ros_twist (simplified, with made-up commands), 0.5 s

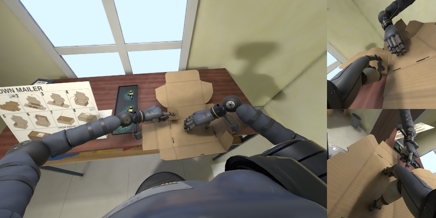R 337 -274 835, 3 3 -100, 17 98 4, 96, tips 15 -13 123, 21 106 124, 4 105 125, -12 107 122, -28 104 102. L 441 -115 844, 8 -51 -86, -13 85 -52, 0, tips 33 -78 94, 31 -111 120, 5 -40 64, -10 -37 59, -22 -38 54. Base. Head -16 54. Camera 116 -19 1408, 57 -16 -81, -28 -96 0

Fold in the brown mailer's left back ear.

right_twist: {linear: {x: 0.000, y: 0.000, z: 0.000}, angular: {x: 0.00, y: 0.00, z: 0.00}}
right_gripper: {position: 0.096}
right_thumb: {thumb_x: 0.002, thumb_y: 0.002, thumb_z: 0.002}
right_index: {index_x: 0.000, index_y: 0.000, index_z: 0.000}
right_middle: {middle_x: -0.003, middle_y: 0.004, middle_z: 0.001}
right_ring: {ring_x: 0.000, ring_y: 0.000, ring_z: 0.000}
right_little: {little_x: 0.000, little_y: 0.000, little_z: 0.000}
left_twist: {linear: {x: 0.020, y: -0.040, z: -0.041}, angular: {x: 0.23, y: 0.05, z: 0.15}}
left_gripper: {position: 0.000}
left_thumb: {thumb_x: 0.000, thumb_y: 0.000, thumb_z: 0.000}
left_index: {index_x: -0.005, index_y: 0.003, index_z: 0.003}
left_middle: {middle_x: 0.000, middle_y: 0.000, middle_z: 0.000}
left_ring: {ring_x: 0.000, ring_y: 0.000, ring_z: 0.000}
left_little: {little_x: 0.000, little_y: 0.000, little_z: 0.000}
cmd_vel: {linear: {x: 0.000, y: 0.000}, angular: {z: 0.000}}
head: {pan: 0.00, tilt: 0.00}
